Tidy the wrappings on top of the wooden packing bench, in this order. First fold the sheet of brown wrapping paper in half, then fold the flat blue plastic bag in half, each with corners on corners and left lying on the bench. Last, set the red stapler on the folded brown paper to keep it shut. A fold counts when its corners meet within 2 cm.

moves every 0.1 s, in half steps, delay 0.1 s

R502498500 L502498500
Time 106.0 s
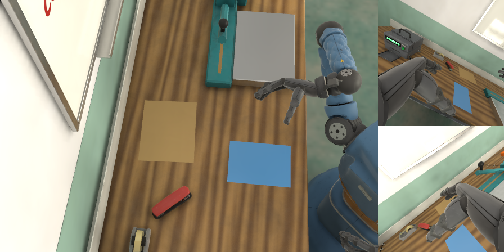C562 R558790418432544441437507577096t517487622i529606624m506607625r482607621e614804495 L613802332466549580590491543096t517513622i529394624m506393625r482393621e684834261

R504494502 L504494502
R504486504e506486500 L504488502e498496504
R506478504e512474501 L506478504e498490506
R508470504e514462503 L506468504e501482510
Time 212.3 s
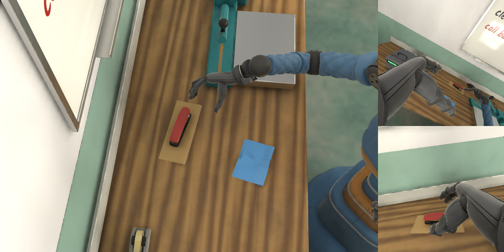C562 R509831447457570444415489551076t517500623i528592625m506593624r483593621e610842494 L613739332466549580590491543096t517513622i529394623m506393625r482393621e683783283

hold
hold
hold
hold
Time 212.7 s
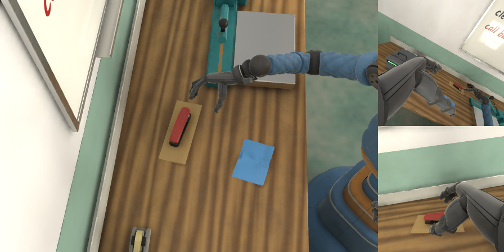C562 R509831447457570443415489551076t517500623i528592625m506593624r483593621e610842494 L613739332466549580590491543096t517513622i529394624m506393625r482393621e683783283

hold
hold
hold
hold
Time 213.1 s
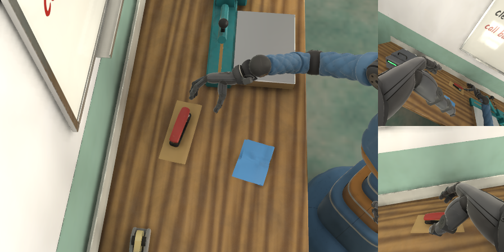C562 R509831447457570443415489551076t517500623i528592625m506593624r483593621e610842494 L613739332466549580590491543096t517513622i529394623m506393625r482393621e683783283

done
